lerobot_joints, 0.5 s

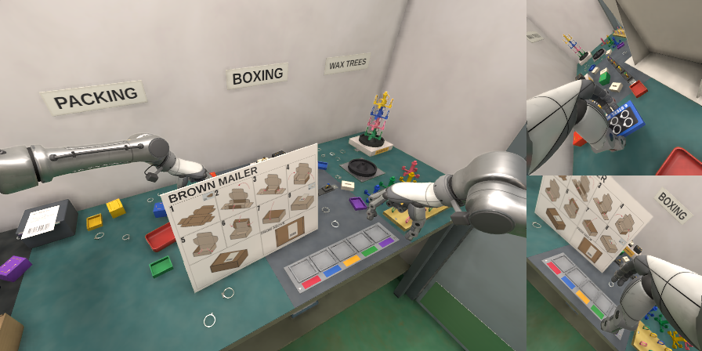R joints 54 78 -58 127 74 -48 17, 580 -238 992, 1 1 -100, 66 75 2, 75, tips 11 5 134, 25 97 136, 7 97 135, -11 43 71. L joints 66 68 -75 90 109 -41 -34, 696 315 912, 2 -2 -100, -53 85 -3, 51, tips 13 -16 134, 25 -83 135, 7 -83 135, -11 -47 60. Torso joints 732. Base. Head 9 37. Camera 142 13 1445, 79 12 -60, 15 -99 0
{"right_j1.pos": 54.2, "right_j2.pos": 77.6, "right_j3.pos": -58.2, "right_j4.pos": 127.0, "right_j5.pos": 74.0, "right_j6.pos": -47.8, "right_j7.pos": 16.8, "right_grip.pos": 72, "right_thumb_x.pos": 11.2, "right_thumb_y.pos": 5.3, "right_thumb_z.pos": 133.9, "right_index_x.pos": 25.4, "right_index_y.pos": 96.5, "right_index_z.pos": 135.5, "right_middle_x.pos": 7.3, "right_middle_y.pos": 96.6, "right_middle_z.pos": 134.9, "right_ring_x.pos": -10.6, "right_ring_y.pos": 43.0, "right_ring_z.pos": 71.1, "left_j1.pos": 66.0, "left_j2.pos": 67.9, "left_j3.pos": -74.7, "left_j4.pos": 90.5, "left_j5.pos": 109.4, "left_j6.pos": -41.3, "left_j7.pos": -33.6, "left_grip.pos": 49, "left_thumb_x.pos": 13.0, "left_thumb_y.pos": -16.5, "left_thumb_z.pos": 134.0, "left_index_x.pos": 25.3, "left_index_y.pos": -83.1, "left_index_z.pos": 135.2, "left_middle_x.pos": 7.3, "left_middle_y.pos": -83.2, "left_middle_z.pos": 135.0, "left_ring_x.pos": -10.7, "left_ring_y.pos": -46.7, "left_ring_z.pos": 60.4, "t1.pos": 732.5, "forward.pos": 0.0, "left.pos": 0.0, "turn_left.pos": 0.0, "pan.pos": 8.5, "tilt.pos": 36.9}

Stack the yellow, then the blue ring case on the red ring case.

{"right_j1.pos": 54.2, "right_j2.pos": 77.6, "right_j3.pos": -58.2, "right_j4.pos": 127.0, "right_j5.pos": 74.0, "right_j6.pos": -47.7, "right_j7.pos": 16.8, "right_grip.pos": 73, "right_thumb_x.pos": 11.1, "right_thumb_y.pos": 5.6, "right_thumb_z.pos": 133.9, "right_index_x.pos": 25.4, "right_index_y.pos": 96.1, "right_index_z.pos": 135.5, "right_middle_x.pos": 7.2, "right_middle_y.pos": 96.1, "right_middle_z.pos": 134.9, "right_ring_x.pos": -10.6, "right_ring_y.pos": 43.0, "right_ring_z.pos": 71.2, "left_j1.pos": 66.5, "left_j2.pos": 68.4, "left_j3.pos": -74.2, "left_j4.pos": 90.8, "left_j5.pos": 109.7, "left_j6.pos": -42.4, "left_j7.pos": -33.3, "left_grip.pos": 35, "left_thumb_x.pos": 13.0, "left_thumb_y.pos": -31.4, "left_thumb_z.pos": 132.0, "left_index_x.pos": 24.6, "left_index_y.pos": -76.0, "left_index_z.pos": 134.4, "left_middle_x.pos": 7.1, "left_middle_y.pos": -74.9, "left_middle_z.pos": 133.2, "left_ring_x.pos": -10.7, "left_ring_y.pos": -47.1, "left_ring_z.pos": 60.2, "t1.pos": 732.5, "forward.pos": 0.1, "left.pos": 0.0, "turn_left.pos": 0.0, "pan.pos": 8.5, "tilt.pos": 36.9}
